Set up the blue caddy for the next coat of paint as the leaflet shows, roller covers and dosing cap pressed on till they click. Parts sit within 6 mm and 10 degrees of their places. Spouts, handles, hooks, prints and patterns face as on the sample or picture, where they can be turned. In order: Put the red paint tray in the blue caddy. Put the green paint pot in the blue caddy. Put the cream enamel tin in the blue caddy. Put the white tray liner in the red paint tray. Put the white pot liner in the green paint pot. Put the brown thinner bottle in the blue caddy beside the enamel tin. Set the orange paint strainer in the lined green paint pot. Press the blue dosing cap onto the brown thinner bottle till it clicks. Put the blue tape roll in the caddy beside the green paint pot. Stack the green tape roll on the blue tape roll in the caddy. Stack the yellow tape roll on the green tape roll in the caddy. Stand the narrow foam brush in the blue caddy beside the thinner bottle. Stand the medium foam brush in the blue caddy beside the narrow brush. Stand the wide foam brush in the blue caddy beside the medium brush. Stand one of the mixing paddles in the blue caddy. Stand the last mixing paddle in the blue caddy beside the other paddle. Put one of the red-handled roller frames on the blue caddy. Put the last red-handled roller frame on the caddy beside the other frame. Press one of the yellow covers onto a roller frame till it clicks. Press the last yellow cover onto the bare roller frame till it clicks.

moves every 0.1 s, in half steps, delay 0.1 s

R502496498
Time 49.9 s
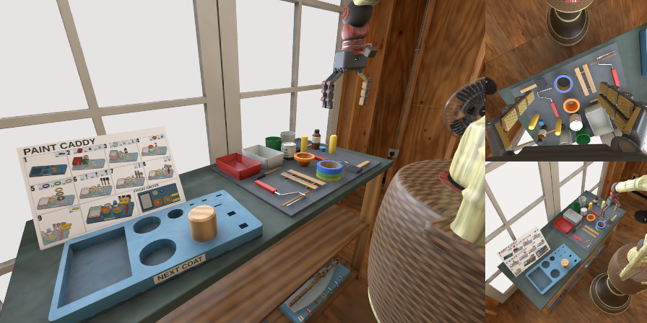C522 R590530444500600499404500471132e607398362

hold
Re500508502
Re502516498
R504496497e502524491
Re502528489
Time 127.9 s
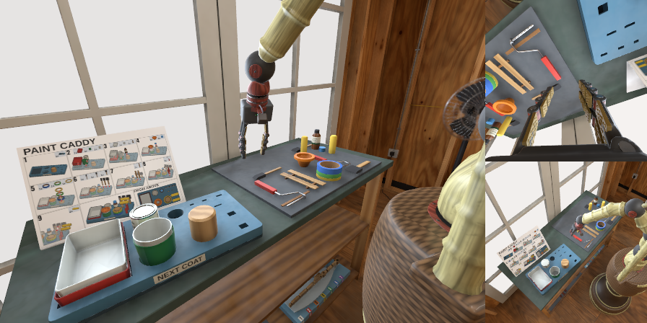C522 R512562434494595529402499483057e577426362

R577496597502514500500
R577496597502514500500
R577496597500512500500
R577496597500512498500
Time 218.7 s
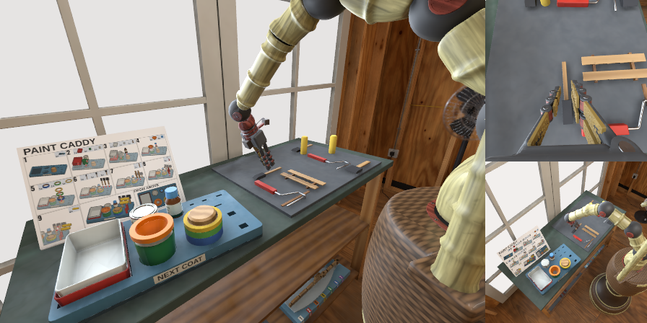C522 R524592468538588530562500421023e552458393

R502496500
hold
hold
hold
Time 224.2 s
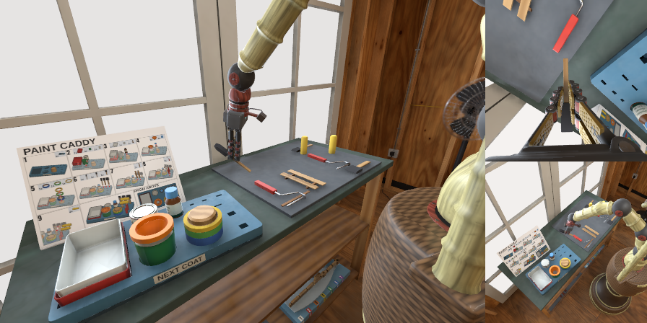C522 R489569436484596523469518406010e564434370

R454498452505532525500
R456500454507532523500
R456498454509532523500
R458500455511532522500e481516467
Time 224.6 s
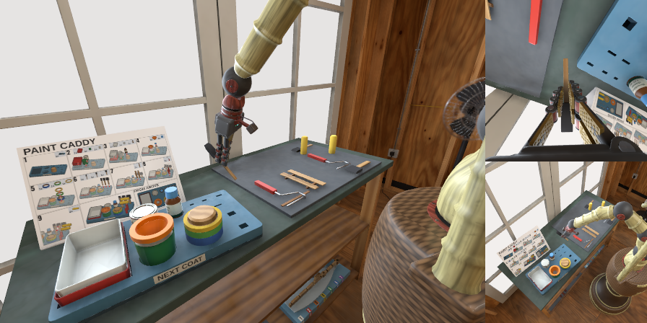C522 R480570427476591532447516417010e562434363

R456500456511532524500
R459504457509532525500
R459502457507530527500
R461502457502528530500
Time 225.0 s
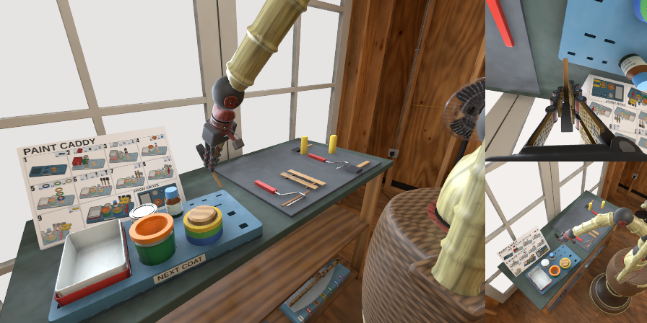C522 R471571419470584544428511431010e561440355

R458504455496524533500
R458506455491520535500
R461506457490516533500
R469504467491514526500
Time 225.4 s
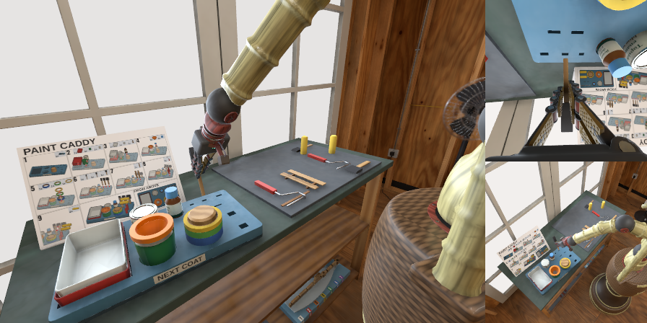C522 R462573410459578547419492443010e564448349

R479502476493510518500
R489500486496506511500
R495496493
R499496496500502502500
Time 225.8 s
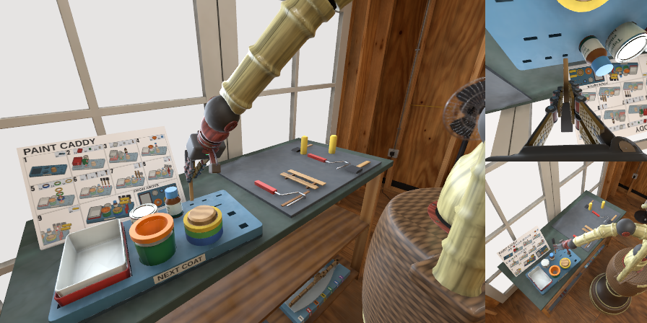C522 R459573407455576547417483447010e566452347

hold
hold
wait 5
R504498497
R503504495500498498500
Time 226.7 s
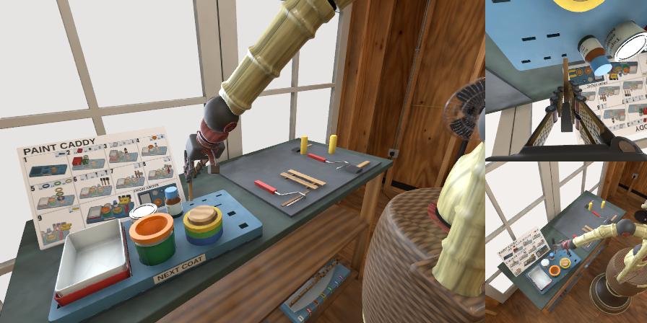C522 R458573407455576547417483448010e566453347

R503508495499498496500
R501508496499498496500
R502504500
R500498502
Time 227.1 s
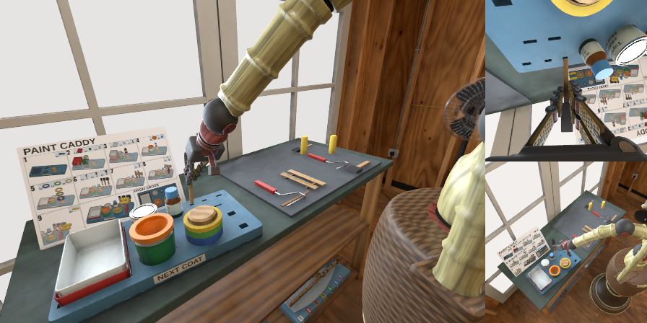C522 R458575406456577546417485447010e564453348

R502498502
R500500502
hold
R502500502
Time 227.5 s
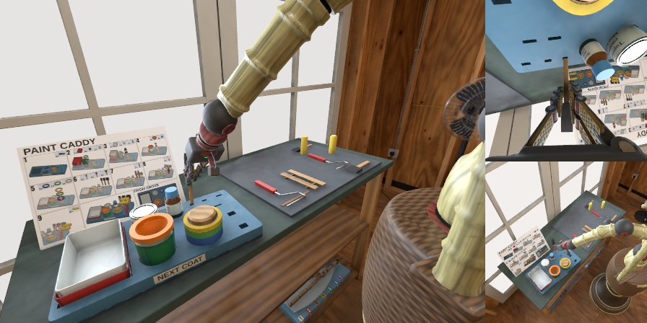C522 R458576407456577546417485447010e563454348

R504500501
R504500501
R502498502
R502498500502500500500
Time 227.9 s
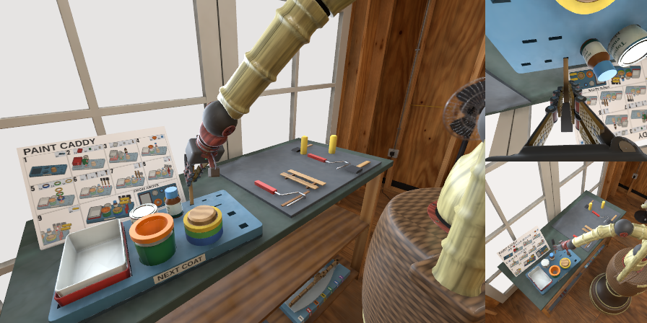C522 R458577407456577546417485447010e563454348

R503498495508502500500
R504496489513502502500
R505496485515502503500
R505494487515502503500
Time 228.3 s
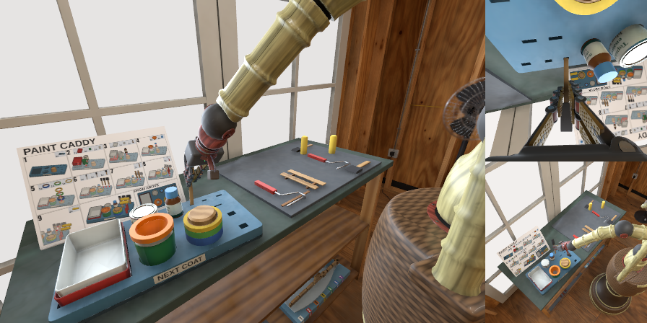C522 R458577406456574551416487447010e565458346

R505496487515502503500
R505496487515502501500e497522486
R504498487515500501500e491516487
R504498487515500501500e488514490
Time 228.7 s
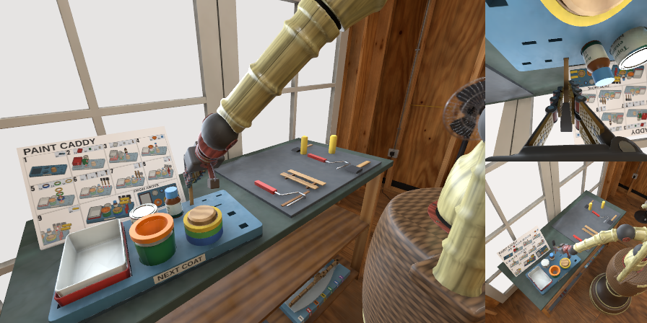C522 R458577404456568558416492447010e566462342

R504498487515502503500
R505498487515502503500
R505498487513500502500e490516490
R504498487510500498500e482508493
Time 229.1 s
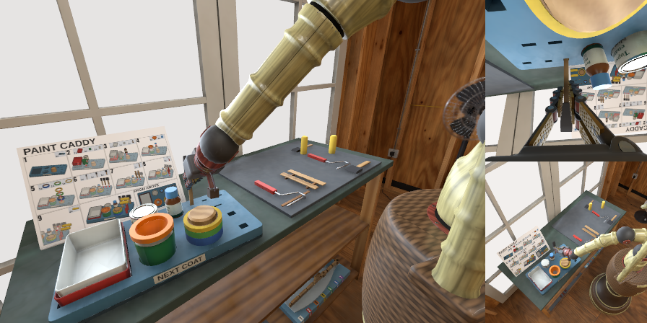C522 R459577402456562565416495447010e566464340

R502498487509500496500
R502502487507500496500
R504502487505500497500
R506502489
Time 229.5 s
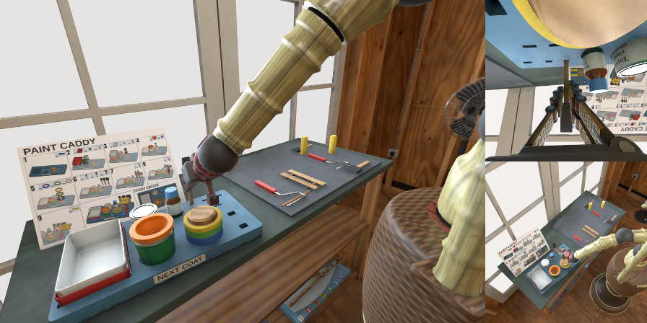C522 R459578399457558569416501446010e564466338

R506502491
R505506493
R503508495
R502510498
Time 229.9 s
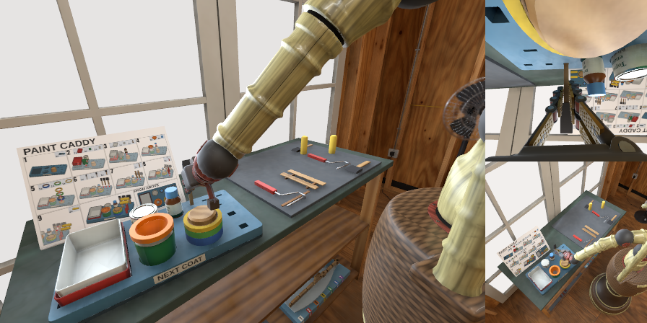C522 R459580398457558569416502446010e564467338

R502508498
R502508498
R504508497
R504508499
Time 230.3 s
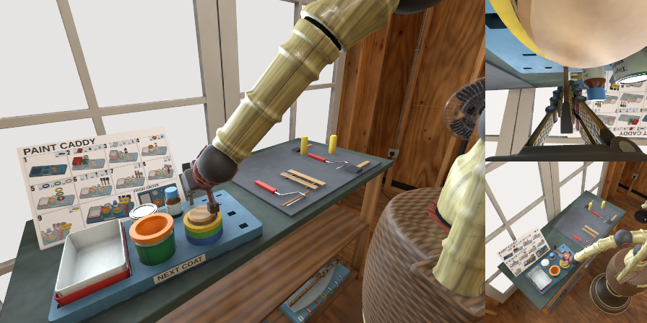C522 R459582398458558569416502446010e563468338

R504506499
R502504500
hold
hold
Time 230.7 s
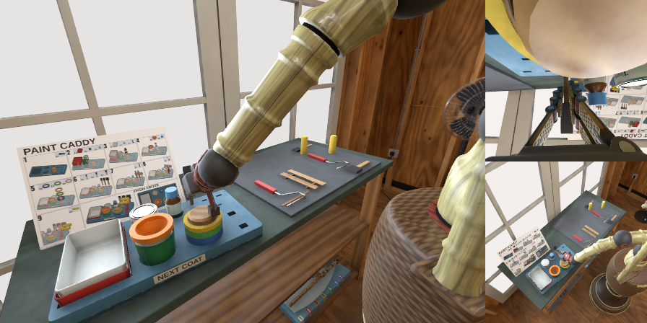C522 R459584398457558569416502446010e562469338

R504498497500500500510
hold
hold
hold
R502496500
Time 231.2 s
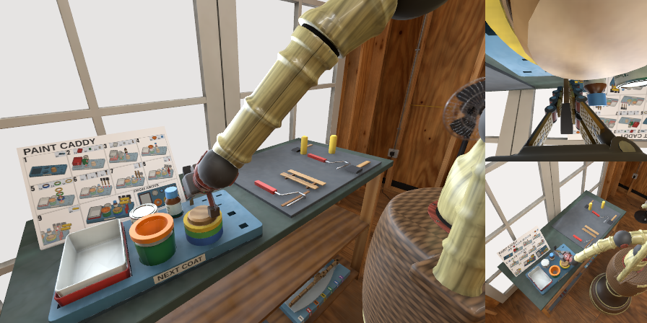C522 R459584398458558569416502446018e562469338

hold
hold
hold
hold
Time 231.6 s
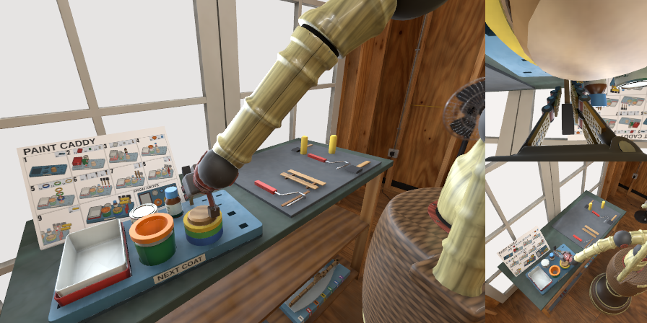C522 R459584398458558569416502446021e562469338

hold
hold
hold
hold
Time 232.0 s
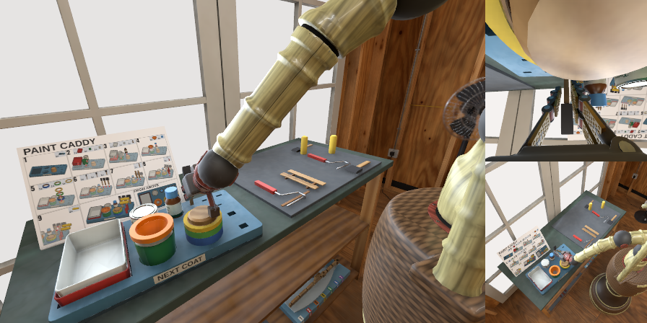C522 R459584398458558569416502446021e562469338

hold
hold
hold
hold
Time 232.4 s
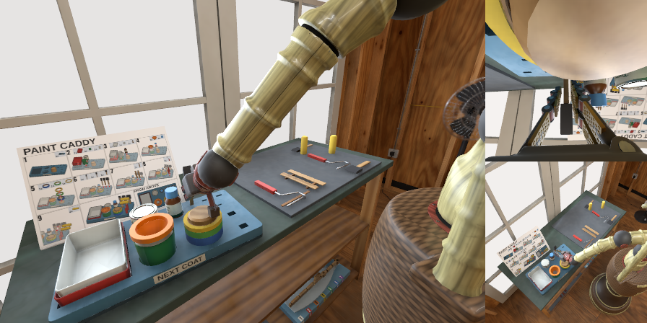C522 R459584398458558569416502446021e562469338

hold
hold
hold
R511482485500498500500
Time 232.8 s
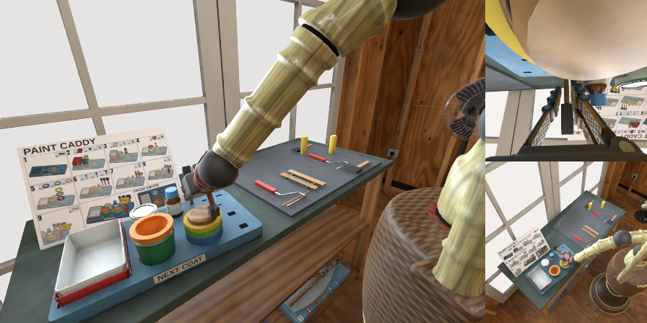C522 R459584398458558569416502446021e562469338

R519468474500496498506
R522446467498490490500
R521436473498484480500
R513428485496476470500
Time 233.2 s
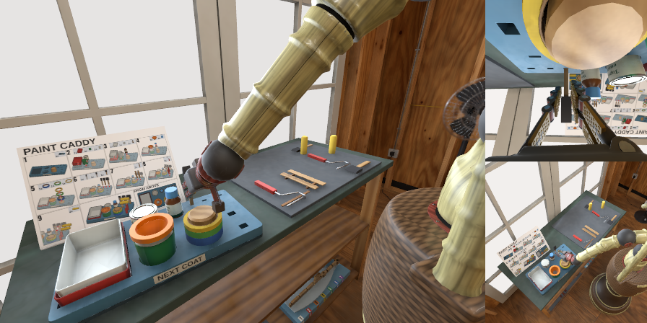C522 R462578393457561567418505442021e566464337

R512432498493470465500
R511432506493468463500
R520436508494468460500
R527440511494468460500
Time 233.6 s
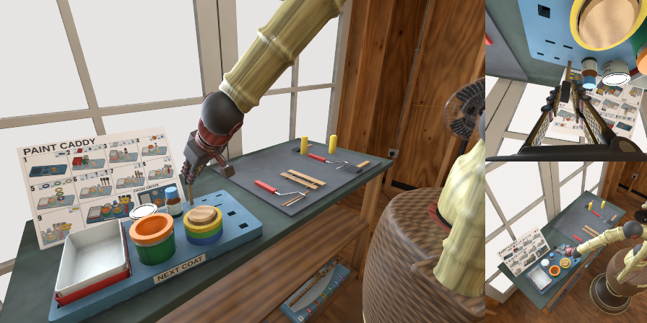C522 R465563393461574554438522425027e570443339

R534446516494468462500
R541452522493468463500
R553456528494468460500
R564464534494468460500
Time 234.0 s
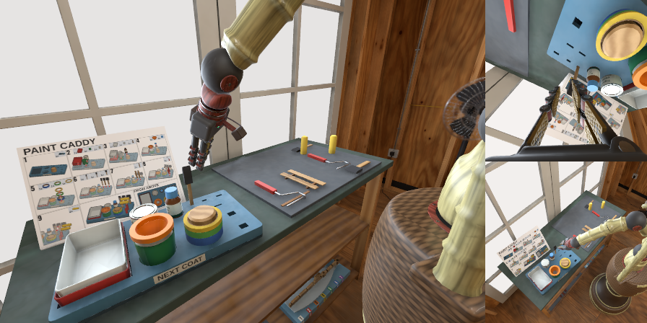C522 R472554397470585543463531412027e572429343

R575474538494468460500
R586482544493468463500
R598488550493468463500
R610494560494468460500
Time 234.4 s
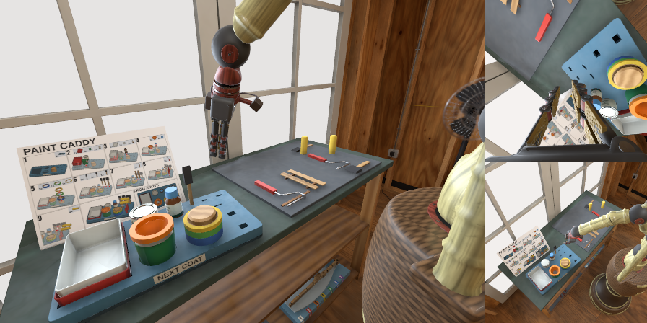C522 R486550404482592534488532406027e575424346

R619498566494468460500
R625500573494470462500
R626498581494470462500
R626498587495472464500
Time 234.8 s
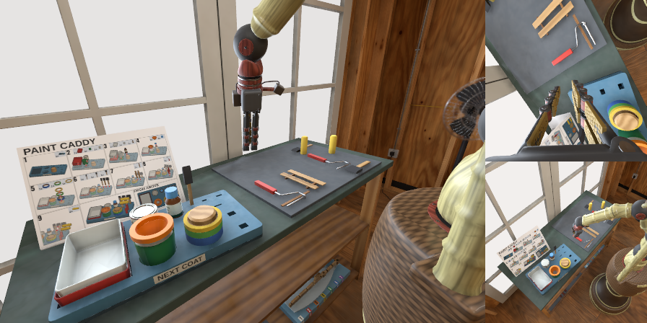C522 R508550417499596528516527405027e580421351

R622498592495474466500
R617498597498476470500
R612496602498478472500
R607498607499480476500
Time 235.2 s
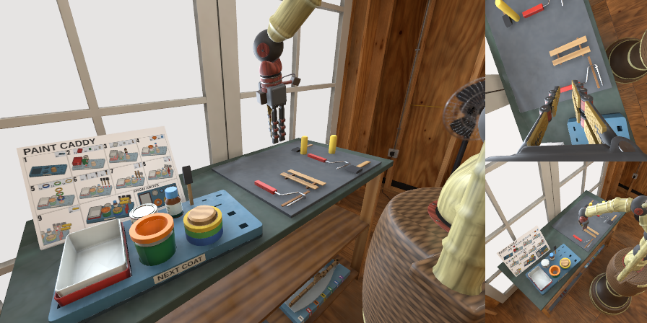C522 R534550437516596525540517410027e583421360

R602496612498484478500
R597496615498484480500
R591496620500486482500
R584498624501488484500
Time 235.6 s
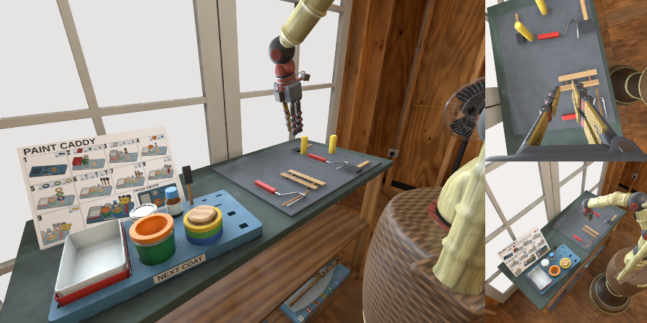C522 R552550460525594525552509415027e585425372

R579496627501490485500
R571496633500492488500
R566496634500492490500
R558498637500494492500
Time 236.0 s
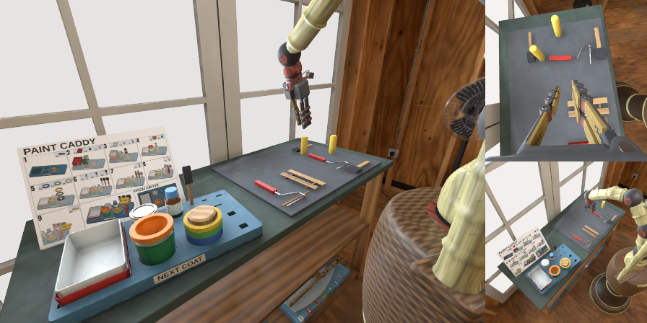C522 R565550482530592525557504418027e585429383

R552496638503494493500
R547496642503496495500
R542496640503496495500
R539500643
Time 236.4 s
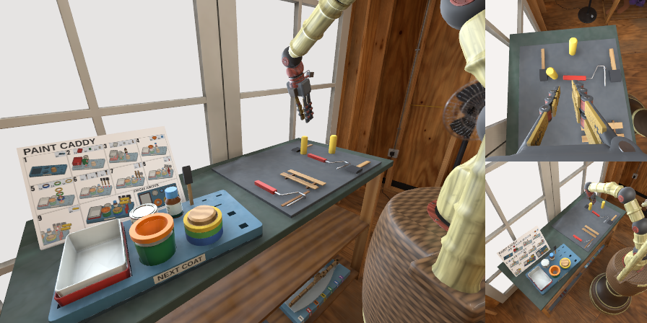C522 R575550514533591526560501420027e586444405

R537506642504498497500
R535524632502498498500
R532544618
R527578595504498497500
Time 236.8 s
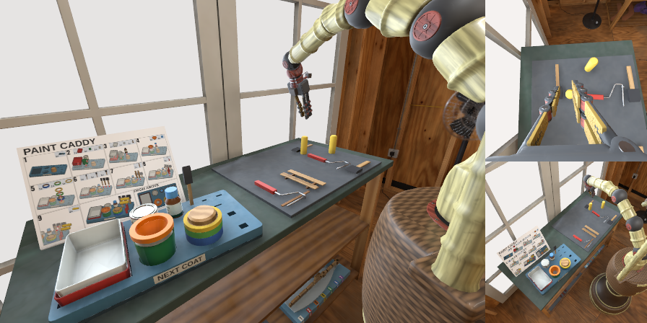C522 R581554540534591525561499421027e586466424

R521604573
R513626544
R509628523
R505612505
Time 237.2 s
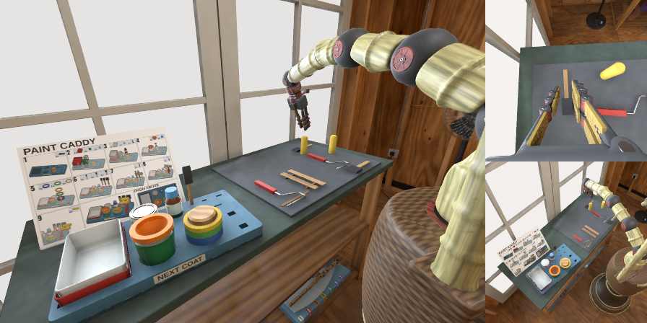C522 R583577551535590526561499421027e586488434

R504586499
R504554497
R503532495
R504510497
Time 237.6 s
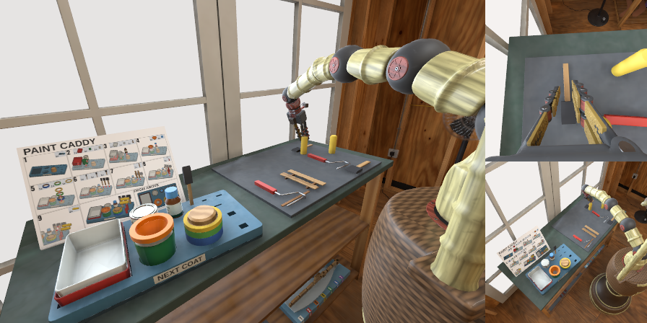C522 R583591552535590527561500421027e586495435

hold
hold
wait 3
R501496494
hold
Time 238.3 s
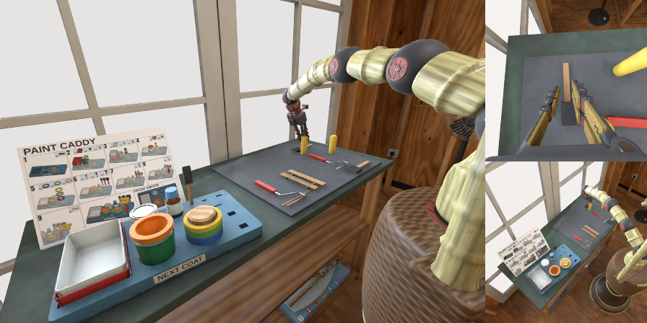C522 R583591552535590527561500421027e586495435

hold
hold
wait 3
R503506495
R503518495
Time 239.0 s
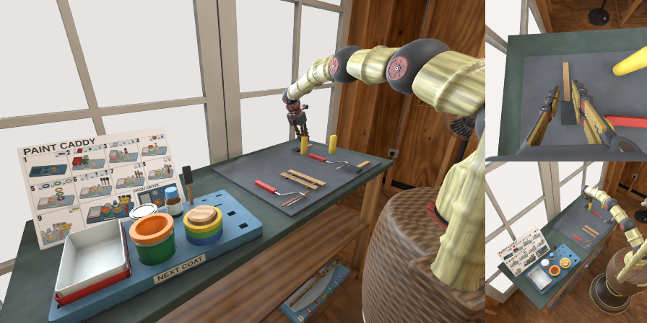C522 R583591551535590527562500421027e586495435

R503530495
R504532497500498500500
R503526495
R503514495
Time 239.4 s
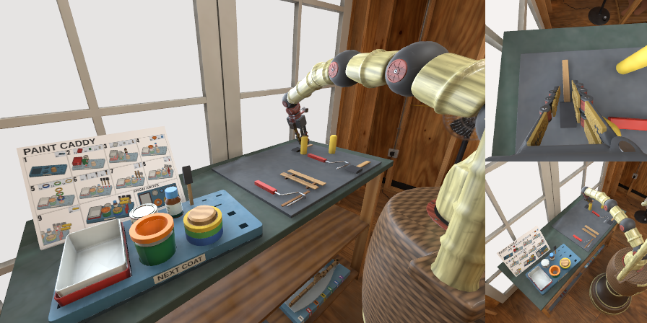C522 R583597551535590527562500421027e586499436

R501502496
hold
hold
hold
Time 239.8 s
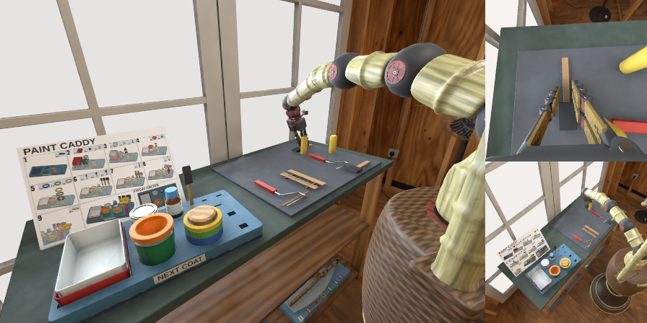C522 R583599551535590527562500422027e585500436

R503498495
R504498497500500500473
hold
hold
hold
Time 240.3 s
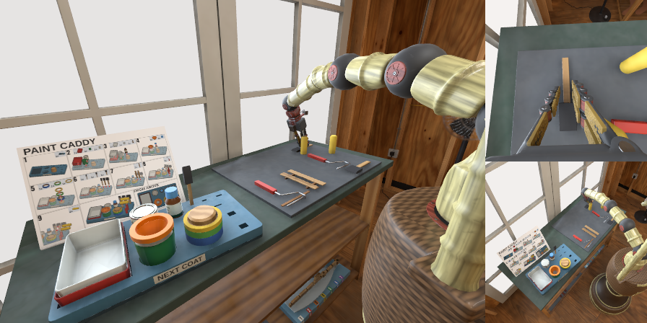C522 R584599551535590527562500422027e586500436

hold
hold
hold
hold
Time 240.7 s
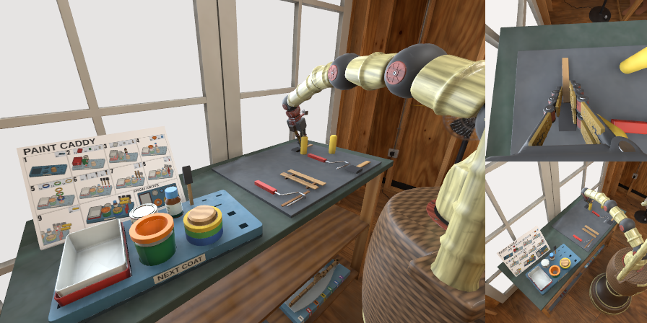C522 R584599551535590527562500422015e586500436

hold
hold
hold
hold
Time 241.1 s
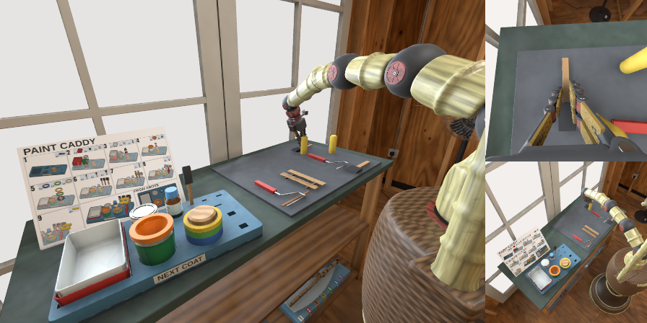C522 R584599551535590527562500422014e585500436

R501482496
R501464494500502502500
R493434487501506506500
R487412476500512512500
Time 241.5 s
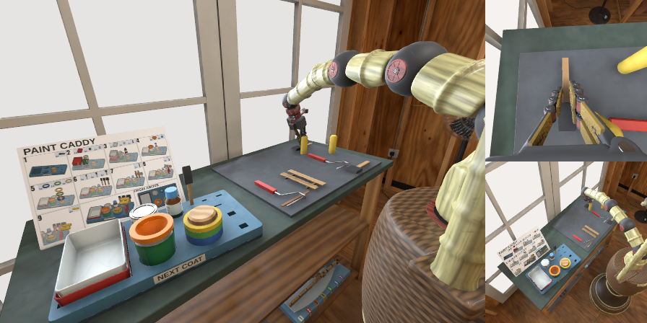C522 R583594551534590527561501421014e586495435

R479396467501518516500
R476392460500522520500
R469392457500524522500
R466394454499526525500
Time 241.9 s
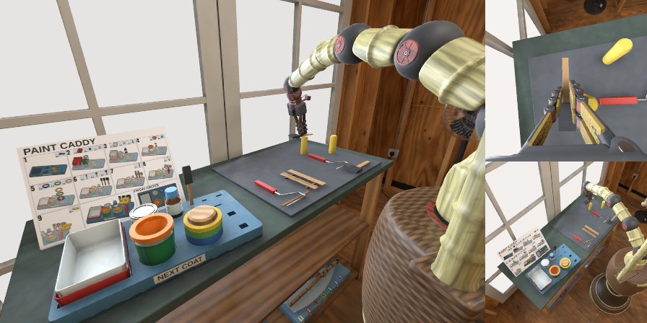C522 R578573544526593525549509413014e587477429

R458402445499528525500
R451414436499528527500
R440430426499528527500
R436444417499528527500
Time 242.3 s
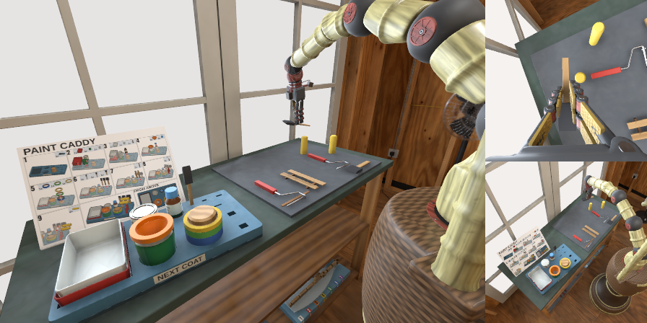C522 R568556532513597522529517406014e588459419

R429462412499528525500
R427476409501528524500
R427490409500526522500
R426496407498524523500
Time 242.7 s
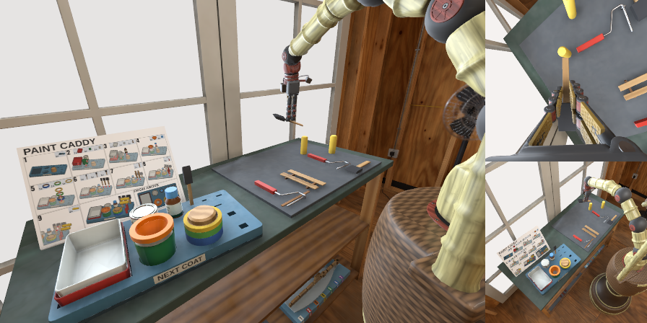C522 R553551515502598522508521403014e586446407

R426498407499524525500
R427498409499524525500
R426496407500524522500
R427496409500524522500
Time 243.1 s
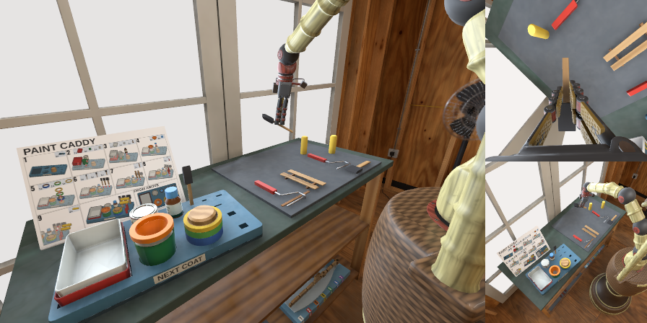C522 R538551497491597523488522403014e584437395

R427496409500524522500
R427498409500522522500
R427496409500524522500
R429498408502524520500
